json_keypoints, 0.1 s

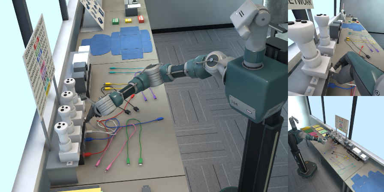R 545 -539 139, 44 -34 -83, -62 -79 0, 2, tips 19 33 124, 16 56 125, 7 45 63, -10 43 56, -22 41 51. Base. Camera 1038 721 1168, -45 -69 -57, -82 58 -5
{"arm": {"points": [492.5, -497.9, 238.5, 552.1, -530.4, 138.9, 538.4, -547.8, 138.9], "thumb": [18.9, 33.4, 124.2], "index": [15.9, 56.4, 125.3], "middle": [6.8, 44.7, 62.6], "ring": [-9.9, 43.1, 55.6], "little": [-22.3, 41.5, 51.1]}, "base": [0.0, 0.0, 0.000]}

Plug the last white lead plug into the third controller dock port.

{"arm": {"points": [483.0, -494.9, 238.3, 542.5, -527.1, 138.6, 530.4, -543.1, 138.6], "thumb": [20.7, 47.9, 119.1], "index": [18.4, 42.9, 119.8], "middle": [6.7, 44.3, 63.2], "ring": [-10.1, 42.9, 55.8], "little": [-22.0, 41.4, 51.3]}}
